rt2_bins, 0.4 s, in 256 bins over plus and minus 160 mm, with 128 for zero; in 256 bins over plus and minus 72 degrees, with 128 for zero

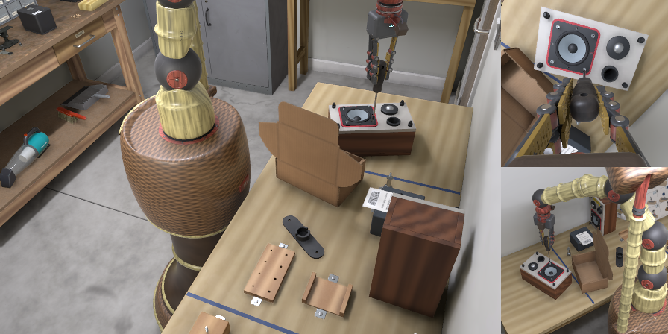R 526 270 280, 0 -1 -100, 78 62 -1, 29. Base. Camera 692 -876 935, -35 66 -66, 91 41 -7

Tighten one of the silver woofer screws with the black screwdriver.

0 128 129 121 128 128 118 215 128 128 128
